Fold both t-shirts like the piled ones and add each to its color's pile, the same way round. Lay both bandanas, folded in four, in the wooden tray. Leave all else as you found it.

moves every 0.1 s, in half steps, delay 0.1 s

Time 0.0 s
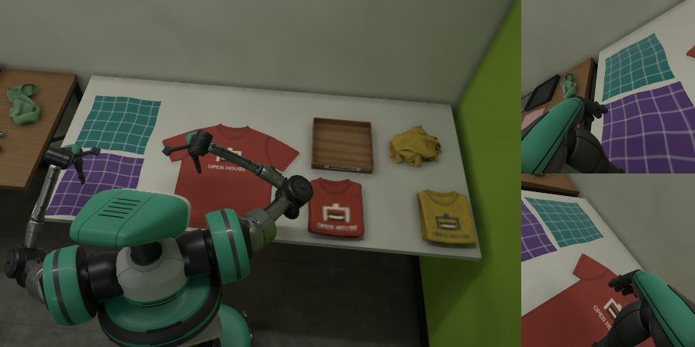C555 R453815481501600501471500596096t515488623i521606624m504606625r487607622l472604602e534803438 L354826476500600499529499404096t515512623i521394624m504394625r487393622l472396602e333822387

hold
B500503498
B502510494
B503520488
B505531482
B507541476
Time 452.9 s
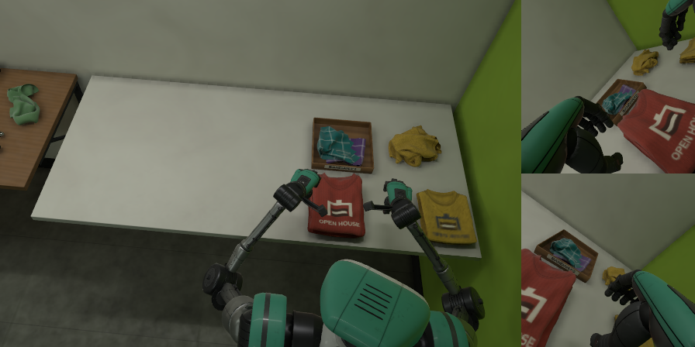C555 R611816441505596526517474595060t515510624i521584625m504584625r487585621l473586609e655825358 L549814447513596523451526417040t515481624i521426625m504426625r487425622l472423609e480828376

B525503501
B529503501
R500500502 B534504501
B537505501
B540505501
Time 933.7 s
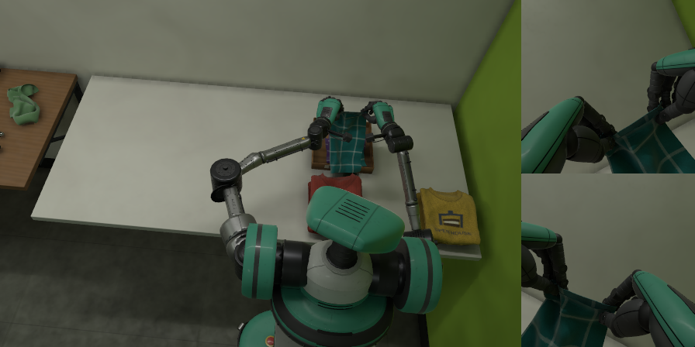C555 R603807528469571563500433575000t515540624i521551626m506550626r488547622l472549609e636831409 L579808530542571556486567427000t512455623i522449626m502450627r488454621l473412610e482788442

R503512522 L503512522
R503514522 L503514522
R501516522 L501516522
R501514522 L501514522498500500500
R501514522498500500500 L501514522
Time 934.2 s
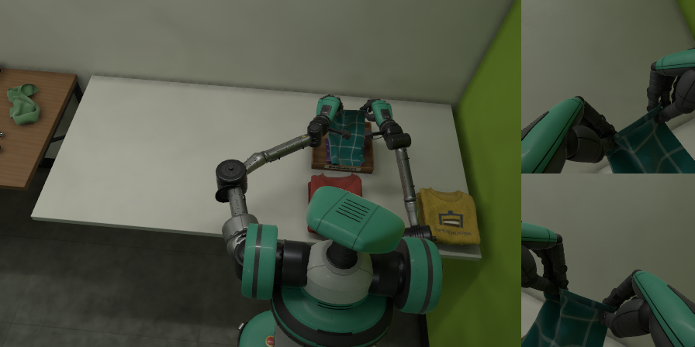C555 R603811534469571563500433575000t515540624i521551626m506550626r488547622l472549609e635830411 L580812536542571556486566427000t512455623i522449626m502450627r488454621l473412610e486790442

R503514522 L503514522e519498504
R503514522 L503516522
R502514518 L502512520
R501514516498500500500 L501512516498500498500
R500508512 L500508512
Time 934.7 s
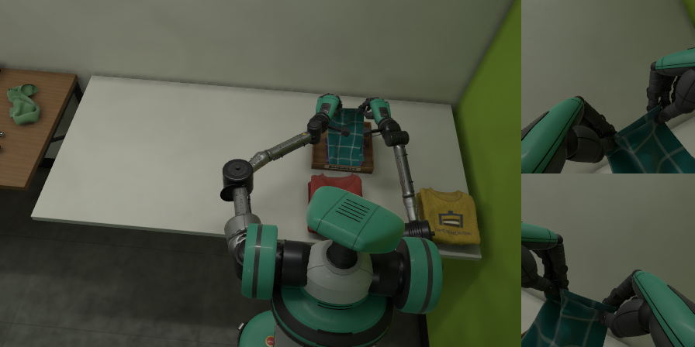C555 R604815540469572562500434575000t515540624i521551626m506550626r488547622l472549609e634827414 L581816542542572556486566426000t512455623i522449626m502450627r488454621l473412610e490791443

R500504508 L502506508498500500500
hold
R500500502 L500500502
hold
hold
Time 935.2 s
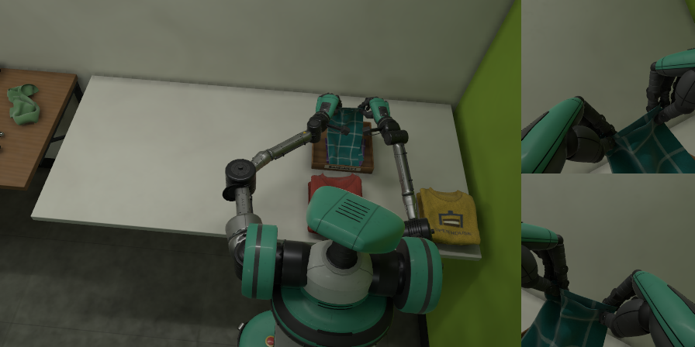C555 R604816541469572562500435576000t515540624i521551626m506550626r488547622l472549609e633826416 L581817543542572555486565425000t512455623i522449626m502450627r488454621l473412610e492791443

L500498498
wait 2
R500502502 L501500504
R502504508 L502504510
R503508514 L503508514
R502508518 L502510518
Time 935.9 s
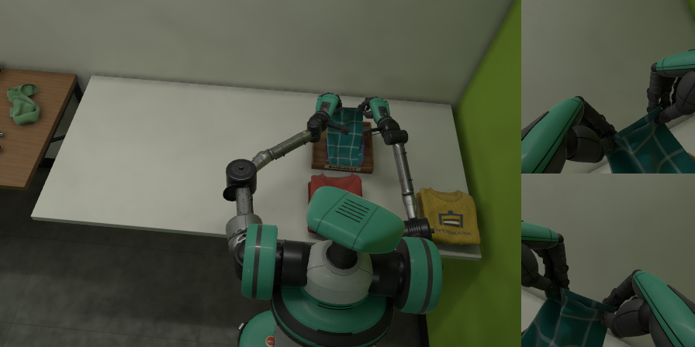C555 R604817542469572562500435576000t515540624i521551626m506550626r488547622l472549609e633825416 L581817544542572555486565425000t512455623i522449626m502450627r488454621l473412610e493791444

R502512520 L502512520
R502512520 L502514520
R502512520 L502514520
R502514518 L502514518
R502514518 L502514518
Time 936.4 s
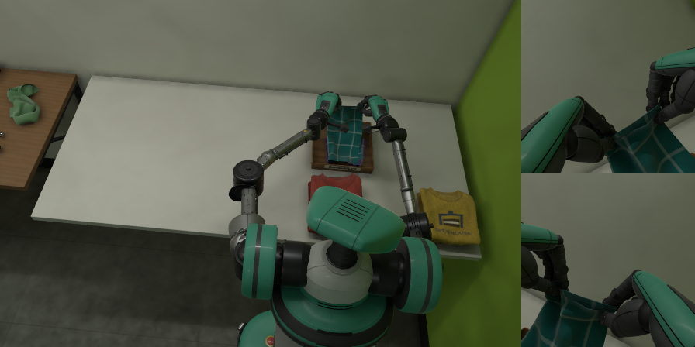C555 R605820547469572562500435576000t515540624i521551626m506550626r488547622l472549609e632822419 L582820549542572555486565425000t512455623i522449626m502450627r488454621l473412610e499793444

R502514518498500500500 L502514518
R499514516 L501512516498500500500
R500512512498500500500 L500512512
R500510508 L502508510
R501504506 L501506506
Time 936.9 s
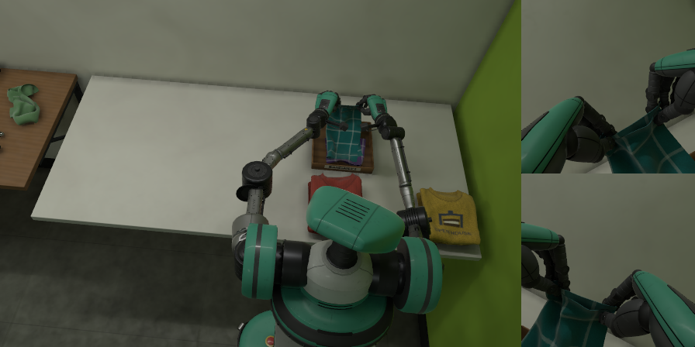C555 R605823552468573561500436577000t515540624i521551626m506550626r488547622l472549609e630819422 L582824553542573554486564425000t512455623i522449626m502450627r488454621l473412610e506794444

L500502502
L498500500498498500500
hold
R500500500 L500498500
hold
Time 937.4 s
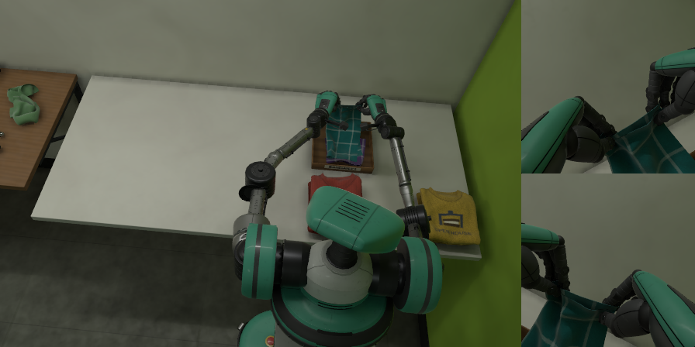C555 R605824552468573561501436577000t515540624i521551626m506550626r488547622l472549609e630818423 L582825554542573554486563424000t512455623i522449626m502450627r488454621l473412610e508794443

hold
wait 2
R500506498 L500506498
R500516498 L498516498
R497528496 L497528496
R496534493 L496534493
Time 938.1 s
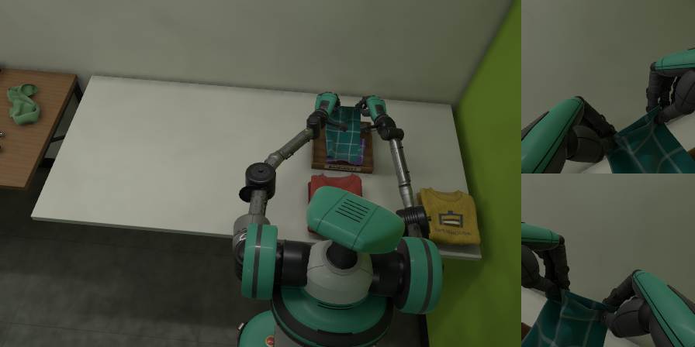C555 R605826552468573561501436577000t515540624i521551626m506550626r488547622l472549609e629818422 L582827554542573554486563424000t512455623i522449626m502450627r488454621l473412610e508795443

R498538488498500500500 L498534488
R499536486 L497534486
R498532480498500500500 L498532480498500500500
R497530476496500501500 L497530476e477516497
R499528474 L499528474496500499500
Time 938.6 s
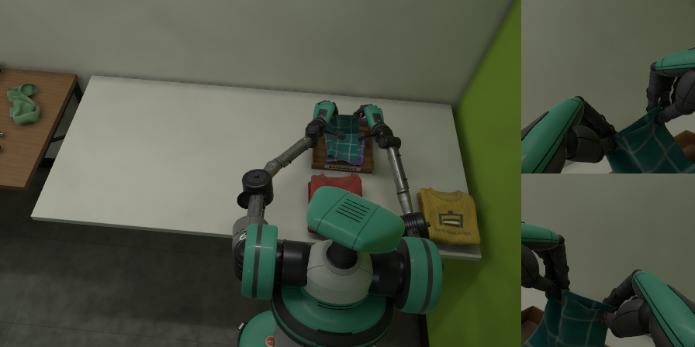C555 R605836549468574560501437578000t515540624i521551626m506550626r488547622l472549609e630823419 L581836551542574553486563423000t512455623i522449626m502450627r488454621l473412610e506801442

R498526472496500501500 L496528472
R498526470496500499500 L498526470496500501500
R498524470 L496524470496500501500
R498524470496500501500 L497524468
R499522467 L497522468
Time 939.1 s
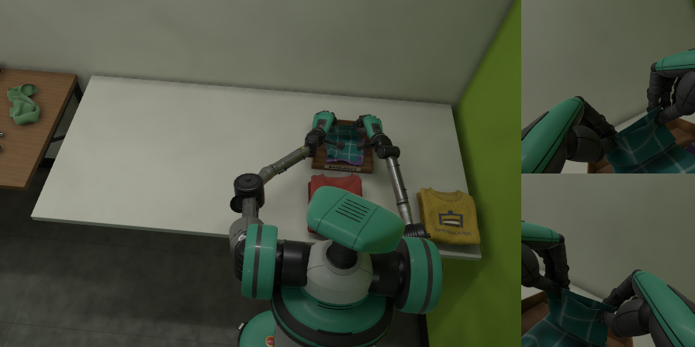C555 R604842541468575558501439579000t515540624i521551626m506550626r488547622l472549609e631830413 L580843543541575551486560421000t512455623i522449626m502450627r488454621l473412610e499805440

R499520467496500501500 L497520468496500501500
R497522466 L497520466
R497520466 L495520466496500501500e474506495
R497520464498500500500 L495520464t508465479e474506493
R497518466496500501500 L497516466498502500500
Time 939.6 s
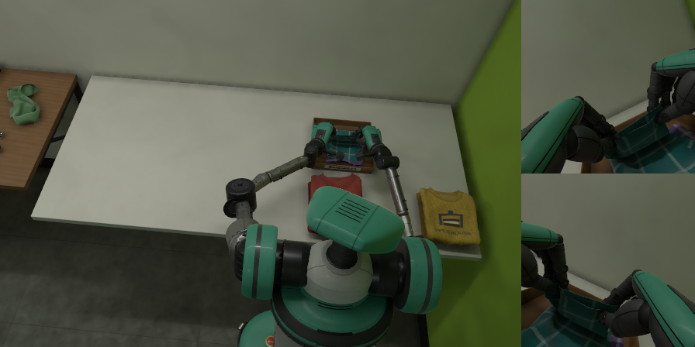C555 R603848533468576556501441581000t515541624i521551626m506550626r488547622l472549609e632836405 L580848535541577549486558420000t512455623i522449626m502450627r488454621l473412610e493809438

R497518466 L497516464496502499500
R499518464496500501500 L497516466
R499516464496500499500 L497516464496500501500
R497512468 L497514468
R498510472498500500500 L496512472498500500500
